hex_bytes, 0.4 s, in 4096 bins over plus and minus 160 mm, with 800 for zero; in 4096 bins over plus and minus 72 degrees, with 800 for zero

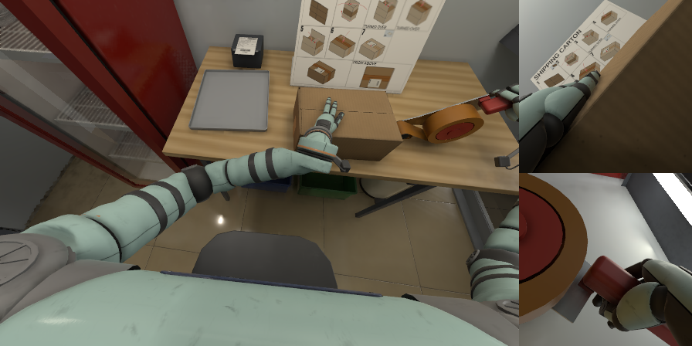R 602 321 369, 10 37 92, -58 -73 35, 0, tips 16 55 90, 20 50 102, 5 31 81. L 180 416 341, 17 89 43, -30 46 -83, 25, tips 46 -87 62, 23 -120 82, 4 -129 86. Base. Camera 471, -1 90 44, 100 1 0

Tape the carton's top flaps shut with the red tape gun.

94286A83281C7DF87EFFF800800800800800800800800800800800800800800800B6F7F3800809800800800800800800800800800
